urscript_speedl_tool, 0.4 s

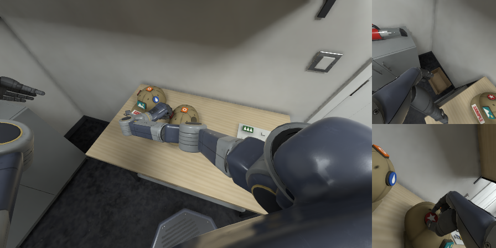R -89 600 522, 53 78 34, 49 -60 63, 11, tips 15 28 124, 15 64 125, 6 43 69, -10 41 61, -22 40 55. L -576 380 439, 53 77 36, 82 -35 -46, 96, tips 15 12 123, 21 -106 124, 4 -106 125, -13 -107 122, -28 -104 102. Base. Head -28 53. Camera 696, 0 80 60, 100 0 0

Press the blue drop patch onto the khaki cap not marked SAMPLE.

speedl(in_tool([0.023, 0.005, -0.092, 0.00, 0.00, 0.00]), a=5) # right
rq_move(196) # right
set_thumb([0.000, -0.016, 0.000]) # right
set_index([0.000, 0.017, -0.001]) # right
set_middle([0.000, -0.002, 0.005]) # right
set_ring([0.000, -0.004, 0.007]) # right
set_little([-0.002, 0.000, 0.007]) # right
speedl(in_tool([0.000, 0.000, 0.000, 0.00, 0.00, 0.00]), a=5) # left
rq_move(0) # left
set_thumb([0.000, 0.000, 0.000]) # left
set_index([0.000, 0.000, 0.000]) # left
set_middle([0.000, 0.000, 0.000]) # left
set_ring([0.000, 0.000, 0.000]) # left
set_little([0.000, 0.000, 0.000]) # left
set_base([0.000, 0.000, 0.000])
set_head([0.00, 0.00])
